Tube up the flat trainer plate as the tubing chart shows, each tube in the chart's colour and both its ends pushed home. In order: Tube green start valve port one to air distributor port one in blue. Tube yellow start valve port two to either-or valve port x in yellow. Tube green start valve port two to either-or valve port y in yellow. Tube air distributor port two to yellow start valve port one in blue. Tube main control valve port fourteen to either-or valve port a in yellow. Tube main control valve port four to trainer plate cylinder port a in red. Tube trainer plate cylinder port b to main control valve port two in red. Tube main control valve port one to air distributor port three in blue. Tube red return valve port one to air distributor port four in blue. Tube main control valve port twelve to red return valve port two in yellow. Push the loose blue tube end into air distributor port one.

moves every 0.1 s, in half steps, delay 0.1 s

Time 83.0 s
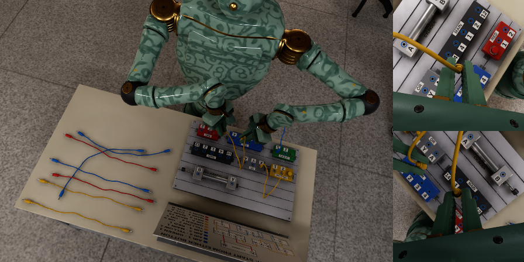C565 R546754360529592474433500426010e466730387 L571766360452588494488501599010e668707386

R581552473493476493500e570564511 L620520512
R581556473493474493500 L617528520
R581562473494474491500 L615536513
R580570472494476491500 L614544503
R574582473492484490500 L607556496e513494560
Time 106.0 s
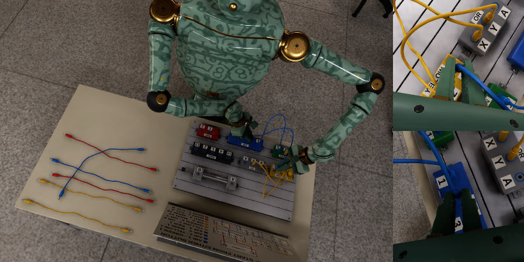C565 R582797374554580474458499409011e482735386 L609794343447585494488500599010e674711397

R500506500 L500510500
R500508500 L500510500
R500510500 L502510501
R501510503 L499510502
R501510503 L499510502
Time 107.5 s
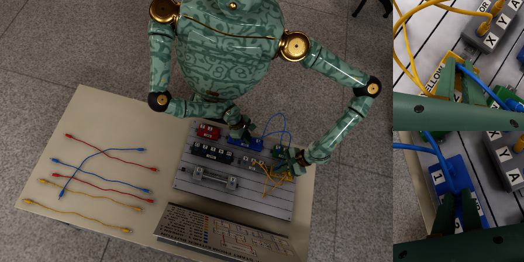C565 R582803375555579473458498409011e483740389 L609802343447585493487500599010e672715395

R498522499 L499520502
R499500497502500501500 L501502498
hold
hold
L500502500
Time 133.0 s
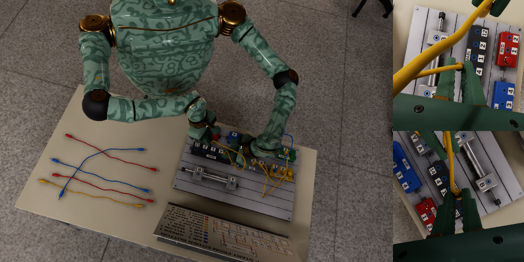C565 R536761353539589478450500414011e445697355 L553766347450585519537501593010e600722406

R587584511493482485500 L600546517501536498500
R576592509493488485500 L586560515500524500500
R565596508493496485500 L573572514
R546590507493500488500 L554576510500502500500
R528580505495500489500 L533572508
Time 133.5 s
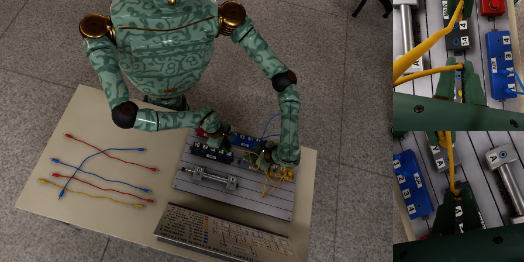C565 R555786356550583477458500409011e459720361 L575783351453584528553501585010e599728407

R513560502496500492500e510544517 L517558504501500498500
R503540499496500495500e505526511 L504540501
R499522502 L502520501
R499506502
hold
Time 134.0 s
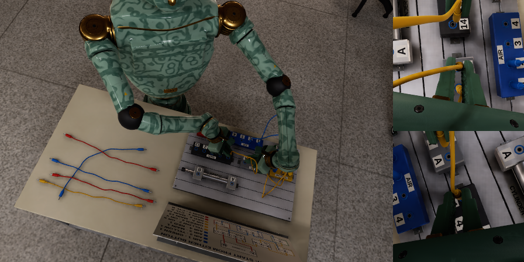C565 R557796356554581475459500409011e460727364 L577793352454584529553500585010e596732406

hold
L497496501
L499490502
L500486500
L500486500
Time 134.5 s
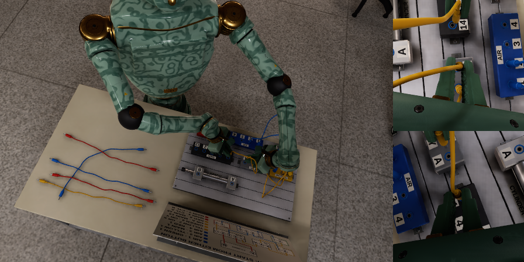C565 R557796356554581475458500409011e460727364 L577791352454584528552500585010e597731406

L499486502
L499486502
L500488500
L500492500
hold
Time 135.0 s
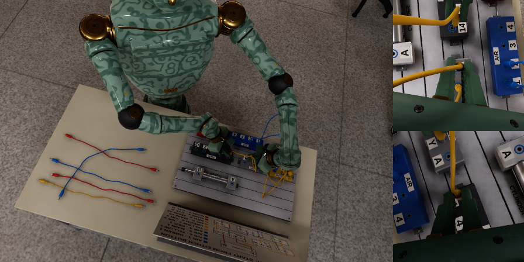C565 R557796356554581475458500409011e460727364 L577788352454584529553500585010e598730407

hold
hold
hold
L499498502
hold
L501498503
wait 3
L496512499
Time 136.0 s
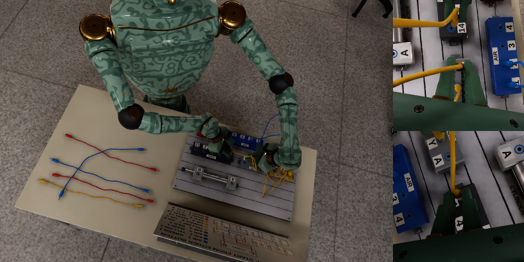C565 R557796356554581475458500409011e460727364 L577788352454584528553500585010e598730407

L496526499497500501500
L496528499
L496522499
L497512501
hold
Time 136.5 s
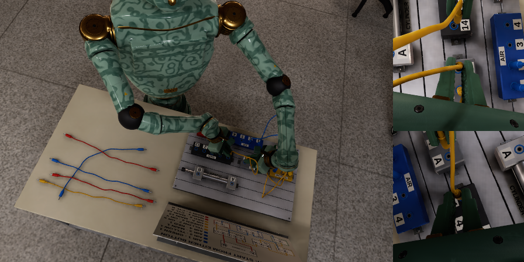C565 R557796356554581475458500409011e460727364 L576794351454584528553501585010e596733407

hold
hold
R498500499498500499500 L502502504
R495500497497502498500 L504506505
R495498497497502498500 L505508506
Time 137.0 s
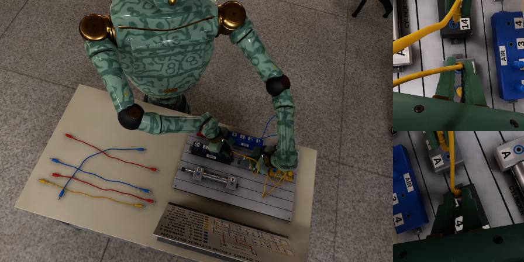C565 R557796356554580474458499409011e460727364 L577795352454584528553501585010e596733407

R497500498 L504508505e504496501
R498504499 L501508503
R498506499 L499508502
R500508500 L499510502
R499510502 L500510500
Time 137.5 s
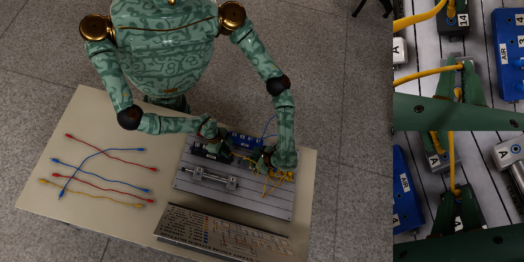C565 R556798355554579473458499409011e459728364 L577798353454584528552501585010e596734407

R499510502 L500510500
R500510500 L499510502
R500510500 L499510502
R498512499 L499512502500502500500
R498514499 L499514502
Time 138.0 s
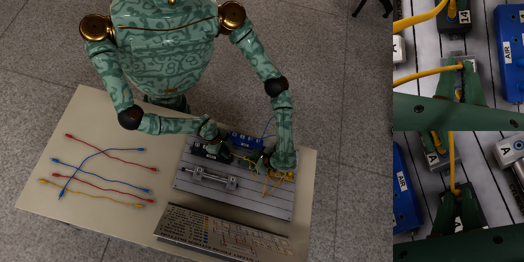C565 R557800355555579473458499409011e459730365 L577800353454584527553501585010e595734407

R498514499500500500500 L499516502
R500514500 L499514502
R500516500 L499516502
R500518500 L499520502
R500522500 L499522502
